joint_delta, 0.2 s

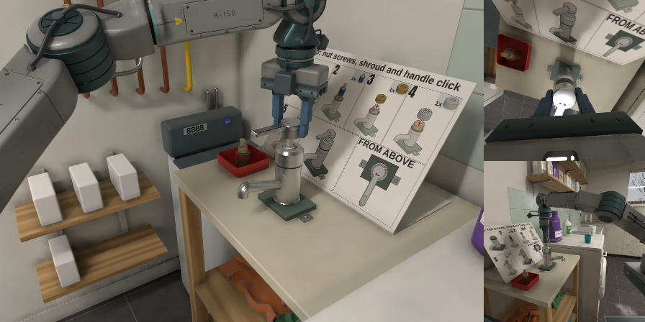R joints -25 62 -83 65 62 96 137, 671 -81 955, 1 1 -100, 7 -100 -1, 43. Torso joints 399. Base. Camera 97 -405 1235, 70 54 -47, 61 -80 -1

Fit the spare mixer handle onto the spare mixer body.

R497500501510499495495490
